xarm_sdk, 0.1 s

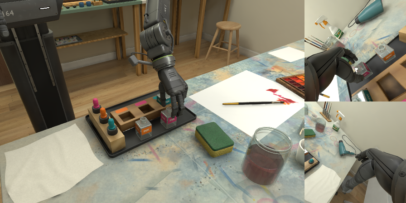R 570 -141 347, 0 0 -100, 100 0 0, 81, tips 13 -10 103, 18 89 104, 3 90 105, -11 90 102, -24 88 86. L 644 185 65, 0 0 -100, -99 15 0, 45, tips 13 -10 105, 20 -68 105, 5 -68 105, -8 -33 56, -18 -33 50. Base. Camera 1001 -169 442, -64 52 -57, 63 77 -1
right.set_servo_cartesian([570.1, -141.0, 347.4, -179.9, 0.0, 90.0])
right.set_gripper_position(850)
right.move_thumb(12.5, -10.4, 103.3)
right.move_index(17.8, 89.0, 104.3)
right.move_middle(3.3, 89.6, 105.3)
right.move_ring(-10.6, 89.9, 102.2)
right.move_little(-23.7, 87.8, 85.8)
left.set_servo_cartesian([643.7, 185.0, 64.8, -179.8, 0.0, -98.8])
left.set_gripper_position(475)
left.move_thumb(12.7, -10.4, 104.6)
left.move_index(20.0, -68.1, 105.2)
left.move_middle(5.0, -68.0, 105.4)
left.move_ring(-8.5, -33.3, 55.5)
left.move_little(-17.9, -32.6, 50.0)
base.move(0.0, 0.0, 0.0)

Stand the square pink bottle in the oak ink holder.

right.set_servo_cartesian([570.2, -141.3, 347.3, -179.9, 0.0, 90.0])
left.set_servo_cartesian([644.0, 185.6, 45.3, -179.7, 0.0, -98.8])
left.set_gripper_position(474)
left.move_thumb(12.8, -10.4, 104.6)
left.move_index(19.9, -67.6, 105.2)
left.move_middle(4.9, -67.7, 105.3)
left.move_ring(-8.5, -33.3, 55.6)
left.move_little(-17.3, -32.7, 49.4)
